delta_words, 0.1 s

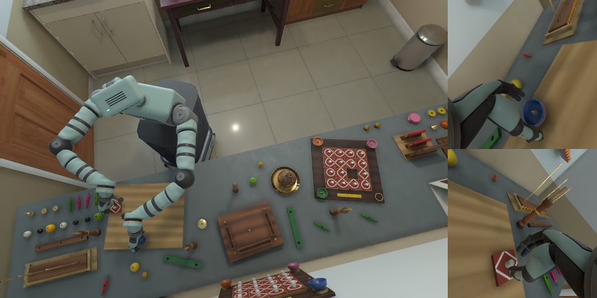R -675 1126 99, 0 100 0, -71 0 -70, 29, tips 13 18 104, 20 60 105, 6 60 105. L -499 1127 -62, 0 100 0, 27 0 96, 67, tips 12 1 105, 20 -79 105, 6 -79 106. Base. Camera 1182, -6 94 35, 100 7 0

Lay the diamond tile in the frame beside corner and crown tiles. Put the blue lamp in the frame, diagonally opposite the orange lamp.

R down 3 away 1 tipaway 0 open 1t500500500i499499500m500500499 L down 2 near 1 tipaway 0t500499500i500500500m500500500 B500500500
